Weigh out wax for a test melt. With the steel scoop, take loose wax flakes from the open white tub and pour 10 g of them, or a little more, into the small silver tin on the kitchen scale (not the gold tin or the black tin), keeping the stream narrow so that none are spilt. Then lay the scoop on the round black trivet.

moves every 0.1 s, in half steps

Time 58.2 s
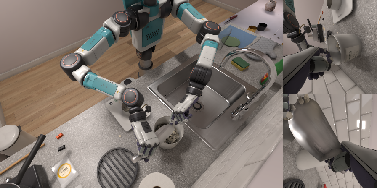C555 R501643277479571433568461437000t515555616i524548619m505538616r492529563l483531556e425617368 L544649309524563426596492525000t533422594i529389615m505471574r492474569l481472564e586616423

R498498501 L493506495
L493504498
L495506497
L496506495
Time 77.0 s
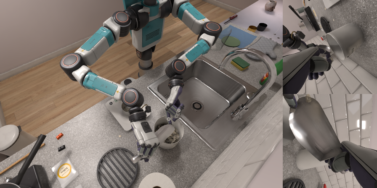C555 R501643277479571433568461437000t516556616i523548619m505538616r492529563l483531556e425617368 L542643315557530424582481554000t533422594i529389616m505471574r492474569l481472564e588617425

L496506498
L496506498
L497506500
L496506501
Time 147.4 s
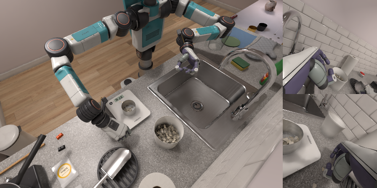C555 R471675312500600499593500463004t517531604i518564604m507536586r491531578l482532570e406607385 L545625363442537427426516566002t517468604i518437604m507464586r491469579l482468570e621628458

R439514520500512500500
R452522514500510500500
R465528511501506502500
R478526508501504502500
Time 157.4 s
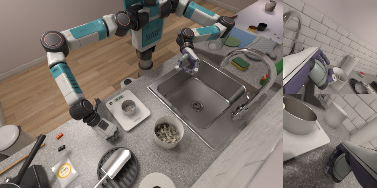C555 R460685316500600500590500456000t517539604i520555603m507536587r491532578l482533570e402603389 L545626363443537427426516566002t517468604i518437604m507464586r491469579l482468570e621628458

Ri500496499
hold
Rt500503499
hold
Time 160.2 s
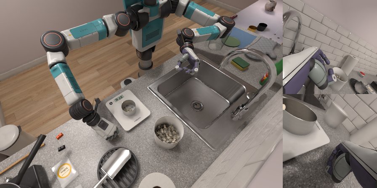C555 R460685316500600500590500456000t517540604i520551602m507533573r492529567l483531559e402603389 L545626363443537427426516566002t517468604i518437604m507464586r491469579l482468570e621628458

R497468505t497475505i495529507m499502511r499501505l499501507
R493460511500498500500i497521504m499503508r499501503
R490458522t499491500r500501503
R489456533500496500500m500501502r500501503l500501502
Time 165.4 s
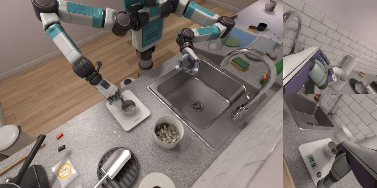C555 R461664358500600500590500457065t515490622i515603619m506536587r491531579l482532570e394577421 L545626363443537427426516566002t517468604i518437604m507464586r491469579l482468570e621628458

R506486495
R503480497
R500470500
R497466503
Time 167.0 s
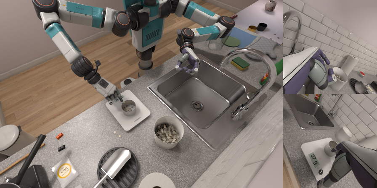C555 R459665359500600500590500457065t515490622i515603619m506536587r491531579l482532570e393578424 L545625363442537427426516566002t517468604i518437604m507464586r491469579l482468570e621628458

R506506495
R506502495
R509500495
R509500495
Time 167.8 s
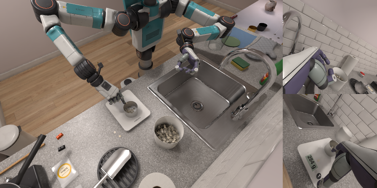C555 R462666357501600499590499457065t515490622i515604618m506536587r491531579l482532570e394578419 L545625363443537427426516566002t517468604i518437604m507464586r491469579l482468570e621628458

R507496496e504496492
R505482496
R502466499
R500466503
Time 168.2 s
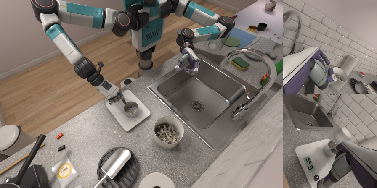C555 R463662356500600500590500457065t515490622i515604618m506536587r491531579l482532570e394577420 L545626363443537427426516566002t517468604i518437604m507464586r491469579l482468570e621628458

R500482503
hold
hold
hold
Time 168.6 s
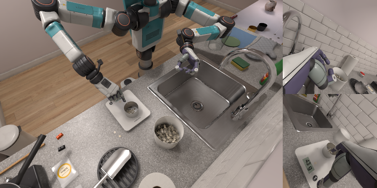C555 R463660356500600500590500457065t515490622i515604618m506536587r491531579l482532570e394576421 L545626363443537427426516566002t517468604i518437604m507464586r491469579l482468570e621628458

R500490497
R498480491
R497466484500502500500
R498454476
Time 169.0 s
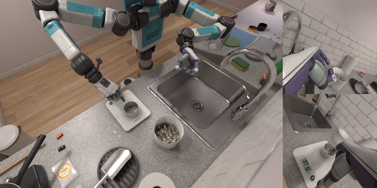C555 R463656354500600500590500456065t515490622i515604618m506536587r491531579l482532570e394576421 L545626363443537427426516566002t517468604i518437604m507464586r491469579l482468570e621628458

R499446464497504497500
R498444454496510493500
R498446442495514491500
R498450432492518491500
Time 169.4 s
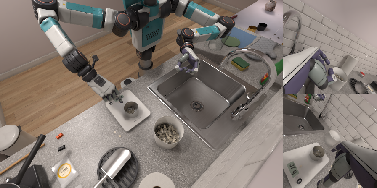C555 R463644344504600497587495451065t515490622i515604618m506536587r491531579l482532570e394577420 L545625363443537427426516566002t517468604i518437604m507464586r491469579l482468570e621628458

R498454429491520489500e508498478
R498456432491520489500e508498478
R499456430490520488500e508500475
R499456428490520488500
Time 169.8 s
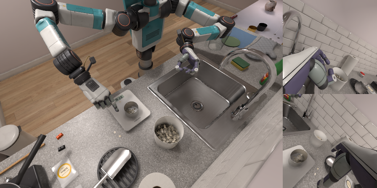C555 R463633328512599489577484439065t515490622i515604618m506536587r491531579l482532570e396577414 L545625363443537427426516566002t517468604i518437604m507464586r491469579l482468570e621628458

R499460433491520489500
R499464443492516491500
R498474460494512492500
R499484477496508495500
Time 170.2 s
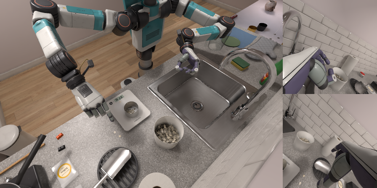C555 R463626315517597483568476431065t515490622i515604618m506536587r491531579l482532570e398578409 L545626363443537427426516566002t517468604i518437604m507464586r491469579l482468570e621628458

R499492490
R500498497
hold
hold
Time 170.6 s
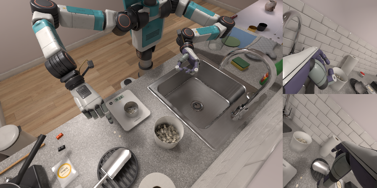C555 R463625313518597482567475430065t515490622i515604618m506536587r491531579l482532570e398577408 L545626363442537427426516566002t517468604i518437604m507464586r491469579l482468570e621628458

hold
hold
hold
hold
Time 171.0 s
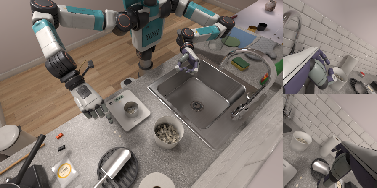C555 R463625313518597481567475430065t515490622i515604618m506536587r491531579l482532570e398577408 L545626363442537427426516566002t517468604i518437604m507464586r491469579l482468570e621628458

hold
hold
hold
hold
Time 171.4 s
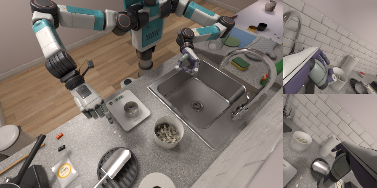C555 R463625313518597481567475430065t515490622i515604618m506536587r491531579l482532570e398577408 L545626363443537427426516566002t517468604i518437604m507464586r491469579l482468570e621628458

hold
hold
hold
hold
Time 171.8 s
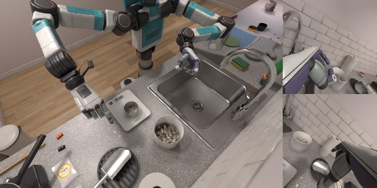C555 R463625313518597481567475430065t515490622i515604618m506536587r491531579l482532570e398577408 L545626363443537427426516566002t517468604i518437604m507464586r491469579l482468570e621628458

done
